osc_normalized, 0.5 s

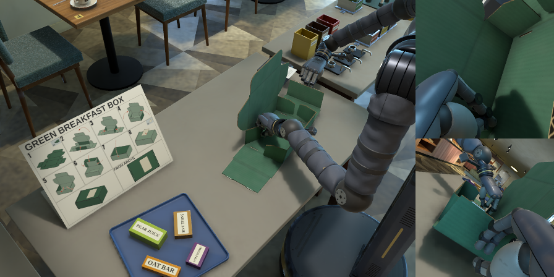R 404 -238 65, 1 52 -86, 1 86 52, 10, tips 15 36 124, 23 60 125, 6 61 125, -10 40 65, -22 39 59. L 446 59 32, 37 1 -93, -65 72 -25, 0, tips 9 -44 121, 20 -36 120, 7 -54 126, -10 -44 56, -22 -42 51. Base. Camera 37 1020 1071, 39 -57 -72, -82 -57 0

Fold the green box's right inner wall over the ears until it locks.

[-0.001, 0.118, -0.162, 0.248, 0.002, 0.001, 0.17, 0.000, -0.121, 0.009, 0.000, 0.108, 0.004, 0.000, 0.099, 0.005, -0.001, 0.000, 0.006, 0.000, 0.000, 0.000, 0.000, 0.000, 0.000, 0.000, 0.000, 0.000, 1.00, 0.009, 0.000, -0.005, 0.000, 0.000, 0.000, 0.000, 0.000, 0.000, 0.000, 0.000, 0.000, 0.000, 0.000, 0.000, 0.000, 0.000, 0.000]
